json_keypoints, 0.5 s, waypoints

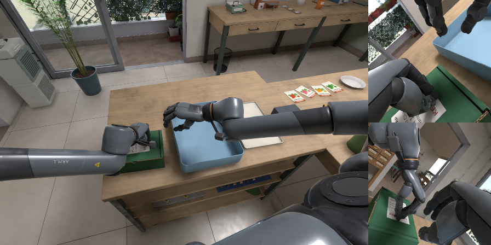R 518 -128 958, 30 47 -83, 43 71 56, 23, tips 17 27 124, 25 67 125, 6 67 124, -14 67 121. L 535 -21 878, 3 -6 -100, -92 38 -5, 0, tips 15 -44 122, 24 -50 124, 6 -49 124, -13 -51 121. Base. Head -21 49. Camera 121 -26 1438, 62 -23 -75, -35 -94 0
{"right": {"points": [482.0, -184.7, 1057.3, 508.4, -143.2, 945.7, 527.2, -112.6, 969.9], "thumb": [17.0, 26.8, 124.0], "index": [25.3, 66.8, 124.8], "middle": [5.6, 66.7, 124.2], "ring": [-14.4, 67.5, 120.7]}, "left": {"points": [531.6, -13.3, 997.2, 525.9, -17.0, 877.0, 544.4, -24.6, 878.1], "thumb": [15.2, -44.2, 122.0], "index": [23.7, -49.9, 124.2], "middle": [5.6, -49.4, 123.6], "ring": [-12.9, -51.3, 121.1]}, "base": [0.0, 0.0, 0.000], "head": [-0.358, 0.850]}

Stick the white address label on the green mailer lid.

{"right": {"points": [484.2, -185.5, 1056.2, 510.3, -144.0, 944.4, 529.3, -113.2, 968.8], "thumb": [17.7, 26.8, 123.9], "index": [25.1, 66.1, 124.0], "middle": [5.6, 66.2, 124.1], "ring": [-14.1, 67.6, 120.7]}, "left": {"points": [533.9, 67.8, 1045.8, 524.5, 65.3, 925.4, 548.9, 55.3, 926.6], "thumb": [16.4, -30.6, 123.7], "index": [24.8, -62.1, 125.3], "middle": [5.6, -61.6, 124.6], "ring": [-14.0, -59.3, 120.0]}, "base": [0.2, 0.0, -0.001], "head": [-0.356, 0.850]}
